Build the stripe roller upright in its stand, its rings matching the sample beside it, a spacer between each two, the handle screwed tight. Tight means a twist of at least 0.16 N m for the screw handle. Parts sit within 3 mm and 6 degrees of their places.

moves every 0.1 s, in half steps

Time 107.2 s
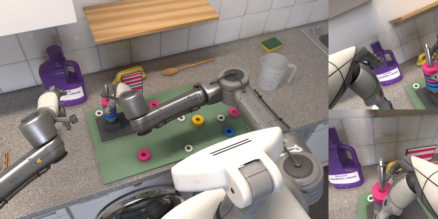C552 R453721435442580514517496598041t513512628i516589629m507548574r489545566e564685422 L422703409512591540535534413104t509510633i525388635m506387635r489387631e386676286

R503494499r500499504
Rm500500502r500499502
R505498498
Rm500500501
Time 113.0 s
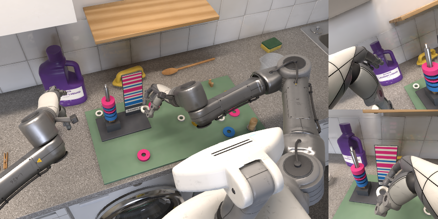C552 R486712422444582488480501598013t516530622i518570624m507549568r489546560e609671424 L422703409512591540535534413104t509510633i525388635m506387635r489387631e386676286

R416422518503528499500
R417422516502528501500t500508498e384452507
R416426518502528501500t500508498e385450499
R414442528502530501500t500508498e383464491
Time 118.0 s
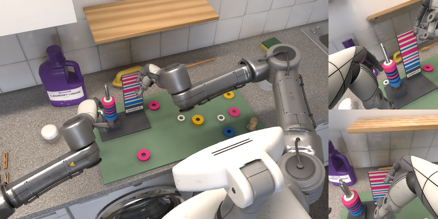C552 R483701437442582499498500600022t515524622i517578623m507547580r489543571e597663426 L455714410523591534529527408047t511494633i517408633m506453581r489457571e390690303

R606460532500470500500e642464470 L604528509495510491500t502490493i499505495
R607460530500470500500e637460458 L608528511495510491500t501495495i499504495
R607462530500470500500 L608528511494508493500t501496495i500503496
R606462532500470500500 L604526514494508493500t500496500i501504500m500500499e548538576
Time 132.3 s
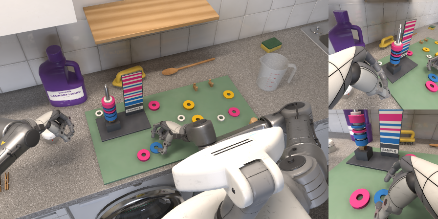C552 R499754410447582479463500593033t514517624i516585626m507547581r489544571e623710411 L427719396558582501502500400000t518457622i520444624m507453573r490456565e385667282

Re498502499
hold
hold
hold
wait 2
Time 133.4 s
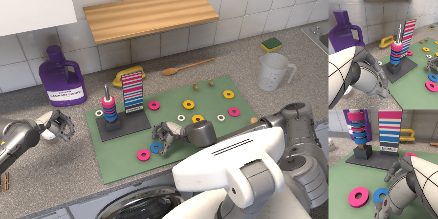C552 R499755410447582479463500593033t514517624i516585626m507547581r489544571e623710410 L427719396558582501502500400000t518457622i520444624m507453573r490456565e385667282

R501528498t500502498i500498498
R503524499t501505498i500495498
R503510499i500495498
Ri500496499
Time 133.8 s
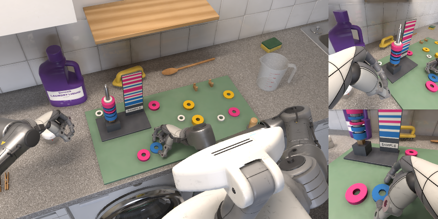C552 R499759410447582479463500593027t515521623i516581624m507547581r489544571e623713409 L427719396558582501502500400000t518457622i520444624m507453573r490456565e385667282

Ri500497500
Rt500501500i501495500
Rt500502500i500495500
Rt499498500i500499500
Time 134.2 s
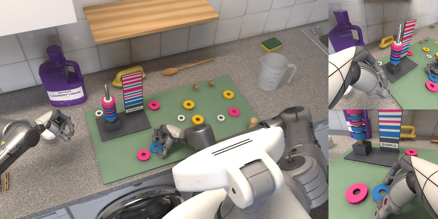C552 R499759410447582479463500593025t515521623i517577624m507547581r489544571e623714409 L427719396558582501502500400000t518457622i520444624m507453573r490456565e385667282

Rt500501500i501497499m500500499r500500499
R503496499t500505499i501494498m500500497r500500497
R500474500500502500500t501509498i502490497m500500496
R496448500500504500500t501509498i501491497r500500497e488470521
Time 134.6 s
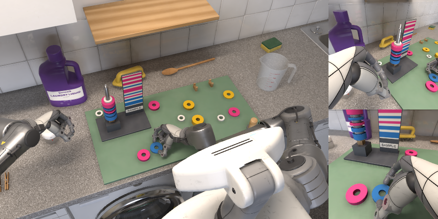C552 R499757410446582479464500593025t515520623i517576624m507547578r489544569e623713409 L427719396558582501502500400000t518457622i520444624m507453573r490456565e385667282

R483428508500508500500t501509498m500500497r500500497e473462529
R469416514500512500500t501509498m500500497r500500497e453462533
R457410517500516500500t501509498m500500497r500500497e436458538
R449410518500518500500t500508499m500500497r500501497
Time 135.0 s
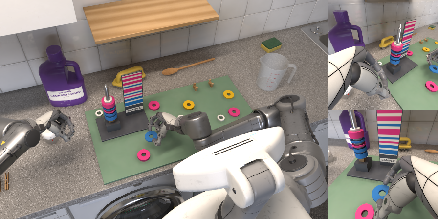C552 R493740413445582483472500596023t515521622i517575623m507547574r489544565e614705416 L427719396558582501502500400000t518457622i520444624m507453573r490456565e385667283

R448410522501518498500
R448408522503520499500t500508499m500500497r500501497
R450410521502520501500e417450525
R449410520500520500500t500508498i501492498m500500497r500501498e416444523
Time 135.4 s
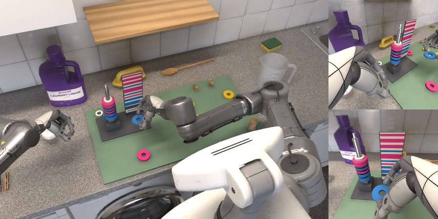C552 R481722418443582492486500599022t515522623i517575623m507547571r489545562e598695423 L427719396558582501502500400000t518457622i520444624m507453573r490456565e385667282

R450410521500520500500e417444516
R449410520500520500500t500508498m500501498r500501499e415444511
R450410523502520501500e420442506
R446412525502520501500 Li500503499
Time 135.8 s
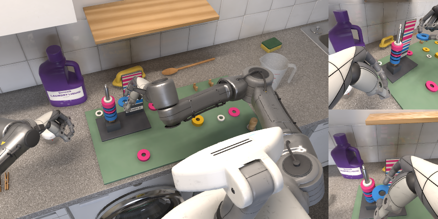C552 R469703424442582500500500600023t515522622i517574624m507548568r489546561e581683425 L427719396558582501502500400000t518457622i520444624m507453573r490456565e385667282

R439432536500520500500
R433456544501522498500
R442482543503518499500 Lt500497499
R460500534502512501500e459494489
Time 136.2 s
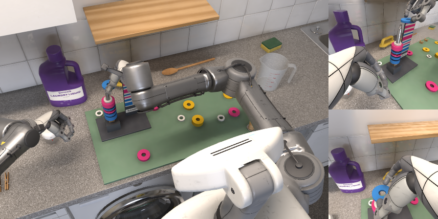C552 R456693433444582508515501599023t515522622i517574624m507548568r489546560e564676424 L427719396558582501502500400000t518457622i520445624m507453573r490456565e385667282

R482504520501506503500e478498494
R499502506
hold
R505500498502500501500 Li500502498
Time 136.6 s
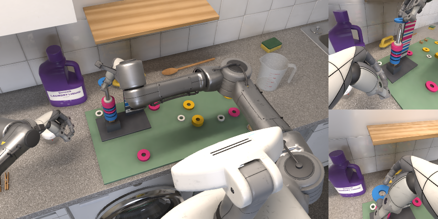C552 R453694435443582509517500599023t515522622i517574624m507548568r489546560e562675423 L427719396558582501502500400000t518457622i520445624m507453573r490456565e385667282

Lt500498499
R503508499503500504500
R504516500506500507500 Li501502499
R506518501
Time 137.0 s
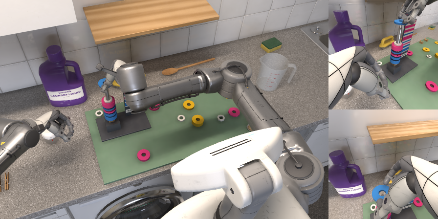C552 R453696436442580511517499598023t515522622i517574624m507548568r489546560e563677423 L427719396558582501502500400000t518457622i520444623m507453573r490456565e385667282

R504518500
R504522497
R504528497
R503544499e504524497
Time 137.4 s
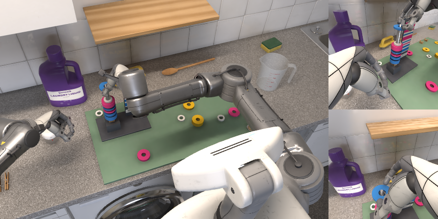C552 R453701436441580512517498598023t515522622i517574624m507548568r489546560e563681423 L427719396558582501502500400000t518457622i520444623m507453573r490456565e385667282

R503562499t500506499i501494498e504532495
R503578499t500503501i500498500e501538494
R498588504t500501502i499500502
R492560507t500499501
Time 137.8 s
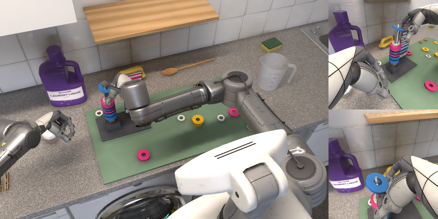C552 R454710435441580512517498598021t515523622i518573623m507548568r489546560e564687422 L428718395557582502502500400000t518457622i520444623m507453573r490456565e385668283

R499510502t499495500i499507500m500499505r500498504
Rt499493504i499510501m500498508r500497507
Rt499494504i499509502m500499508r500497507
Rt499497502m499500506r500500506
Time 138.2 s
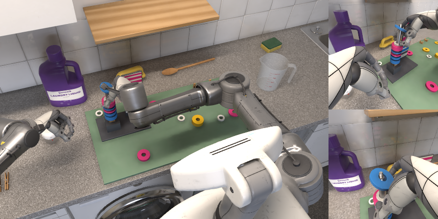C552 R453714436441580512517498598030t514517624i517582624m507546574r489543566e565688422 L427719396558582501502500400000t518457622i520444623m507453573r490456565e385667282

R504500502m499501504
R504498500t500501499r500501503
R520482490m500500502
R541468477t501502497i500498498
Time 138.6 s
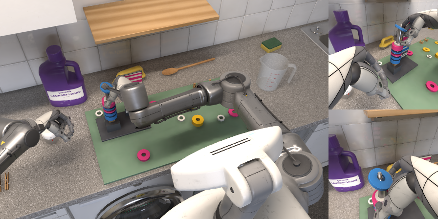C552 R454714435441580512517498598033t514516625i516585626m506547579r489544571e566688422 L427719396558582501502500400000t518457622i520444623m507453573r490456565e385667282

R572476479500496500500t501504497i500495498
R595496491498492499500e588500515
R600524509498486499500i500496500e612510511
R595544523498484499500t500502500e616520502
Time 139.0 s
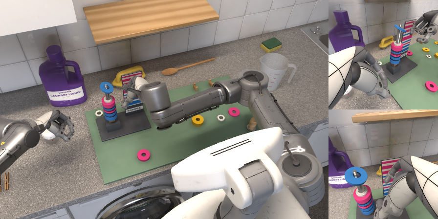C552 R471712433441580509512498599026t515520622i517580624m506547580r489544571e583688425 L427718396558582501502500400000t518457622i520444623m507453573r490456565e385667282

R594556526499484497500t500503500i500498500e616524493
R592556525499486497500e617518486
R592554525498486499500t499500500i501497499e618510480
R594554526498484499500t500503499i501495498m500500497r500500498
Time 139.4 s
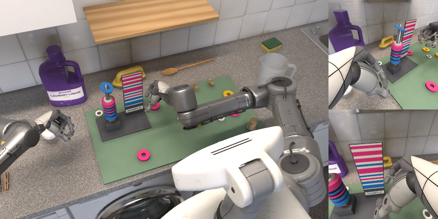C552 R490724438441581501501499600023t515523622i517577624m506547580r489544571e608692422 L427719396558582501502500400000t518457622i520444623m507453573r490456565e385667282

R594554526500484500500t500501500i500501500m500501500r500499500
R594556526500484500500m500500501
R591556527498484499500i499503501r500500501e596492461
R589556526498486499500e584486462
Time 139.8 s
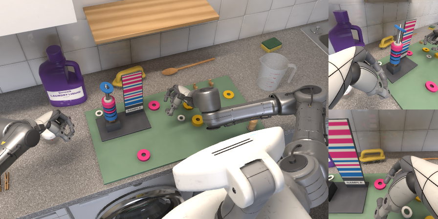C552 R507735443442581495490499600022t515524622i517578623m506547580r489543571e631693414 L427719396558582501502500400000t518457622i520444623m507453573r490456565e385667282

R584562524498488499500e571494462
R570568520500488500500e551508467
R545566512500492500500e526520477
R521556503
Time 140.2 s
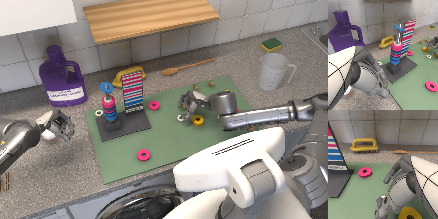C552 R524750448444582489481500598022t515523622i517578624m506547581r489544571e642693407 L428719396558582501502500400000t518457622i520444623m507453573r490456565e385667282

R504534500
hold
hold
hold
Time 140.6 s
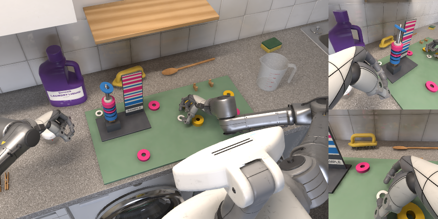C552 R525755448444582489481500598022t515523622i517578624m506547581r489544571e642696406 L427719396558582501502500400000t518457622i520444623m507453573r490456565e385667283

hold
R501514498
R501528498t500502500i500498500
R501524498t501505500i501495500
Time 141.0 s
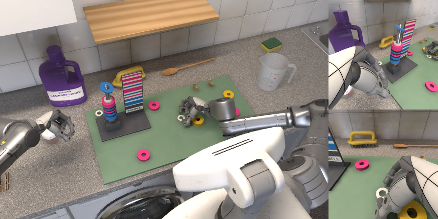C552 R525758448444582489481500598022t515524622i517577624m506547581r489544571e642699405 L427719396558582501502500400000t518457622i520444623m507453573r490456565e385667283

R501510498
Rt501504500i501495500
Rt500504500i500495500
Rt501504500i500495500
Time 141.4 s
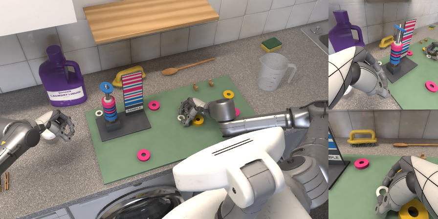C552 R524759448443582489481500598012t516530622i518571624m506547580r489544571e642700405 L427719396558582501502500400000t518457622i520444623m507453573r490456565e385667282

Rt500504500i500495500
Rt500501500i500498499
Rt500504499i501495498m500501498r500500498
Rt500507498i501493497m500500496r500500497
Rt500507498r500500497
R502500496t501507498m500500497r500500497
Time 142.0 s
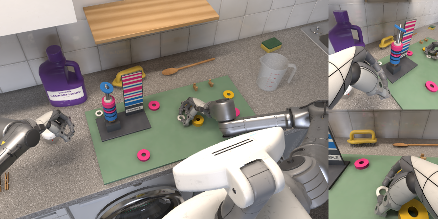C552 R525759448444582489481500598012t516530622i518570624m507547577r489544568e642700405 L427719396558582501502500400000t518457622i520444623m507453573r490456565e385667282

Rt500504499i500496499m500500497r500500497
Ri501495498m500500497r500500497
Rt500505499i501494498m500500497r500500497
Rt500506499m500500497r500501497
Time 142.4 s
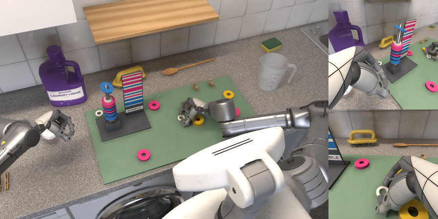C552 R525759448443582489481500598012t516530622i518570624m507547573r489544565e642700405 L427719396558582501502500400000t518457622i520444623m507453573r490456565e385667282

Rt500507498i501493497m500500497
R499486497t500508498i501491497m500500497r500501498
R495462496t500508498m500501497r500501498
R481436493500502500500t500507498i501492497
